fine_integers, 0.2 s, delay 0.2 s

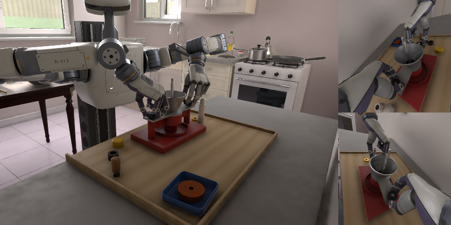R 474 -127 956, -18 16 -97, 67 75 1, 23, tips 15 27 124, 23 65 125, 5 64 124, -10 42 56, -22 42 51. L 458 65 954, -11 -20 -97, -86 51 -1, 14, tips 32 -34 122, 24 -63 124, 5 -63 124, -10 -42 56, -22 -42 51. Base. Camera 1004 -589 1210, -66 67 -34, 70 71 3
47383,-12672,95577,-10359,-27230,-1348,2259,1478,2714,12375,2350,6545,12515,548,6402,12411,-1026,4176,5623,-2184,4162,5104,45765,6504,95412,14454,-25559,1828,1445,3164,-3360,12238,2369,-6292,12426,511,-6319,12414,-978,-4187,5614,-2206,-4152,5146,0,0,0

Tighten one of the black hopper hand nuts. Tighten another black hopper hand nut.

47397,-12532,95585,-10391,-27231,-1324,770,1879,5612,11276,2135,5002,12004,523,5314,11921,-1062,4279,5576,-2147,4162,5088,45767,6914,95638,14008,-25676,1726,308,2557,-3809,12129,2301,-6093,12336,582,-5937,12303,-984,-4288,5573,-2151,-4095,5222,0,-4,-1
